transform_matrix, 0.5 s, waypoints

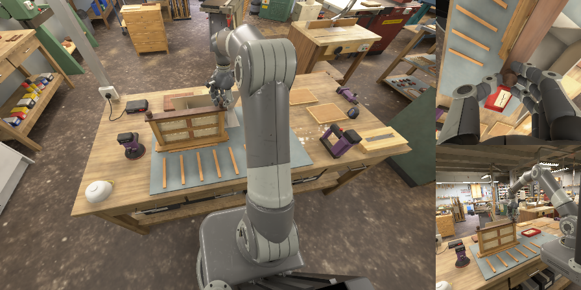R 686 -11 300, 0 0 -100, 90 44 0, 26, tips 0 -23 175, 30 12 176, 0 27 178, -30 16 176. Base. Head -11 53. Camera 12 143 847, 59 -11 -80, -19 -98 0
matrix: -0.438 0.899 0.001 0.686 0.899 0.438 0.000 -0.011 -0.001 0.001 -1.000 0.300; gripper: 0.026; thumb: 0.000 -0.023 0.175; index: 0.030 0.012 0.176; middle: 0.000 0.027 0.178; ring: -0.030 0.016 0.176
base: 0.000 0.000 0.000
head: -0.190 0.930

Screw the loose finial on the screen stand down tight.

matrix: 0.561 0.828 0.001 0.687 0.828 -0.561 0.001 -0.008 0.001 0.001 -1.000 0.299; gripper: 0.012; thumb: 0.000 -0.015 0.173; index: 0.030 0.014 0.176; middle: 0.000 0.018 0.176; ring: -0.030 0.017 0.177
